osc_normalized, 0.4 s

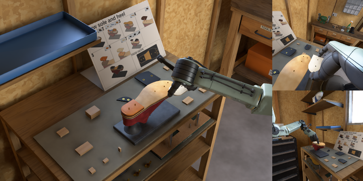R 515 -3 989, 38 -8 -92, -19 -98 0, 48, tips 20 11 149, 20 101 150, 8 55 76, -13 51 67. Camera 98 874 1808, 43 -62 -66, -82 -58 1

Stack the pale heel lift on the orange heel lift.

[0.288, 0.520, -0.011, 0.000, 0.000, 0.000, 0.42, 0.000, 0.000, 0.000, 0.000, 0.000, 0.000, 0.000, 0.000, 0.000, 0.000, 0.000, 0.000]
